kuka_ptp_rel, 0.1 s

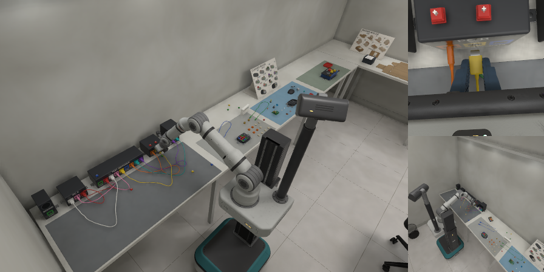R joints 87 60 83 -13 10 17, 90 -721 50, -1 -46 -89, -100 3 0, 19. Torso joints 584. Base. Camera 916 386 1419, -57 -48 -66, -68 73 6

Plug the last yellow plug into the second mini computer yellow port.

PTP_REL {A1 0.00, A2 0.26, A3 -0.60, A4 0.42, A5 0.32, A6 -0.43}
GRIP(0.4)
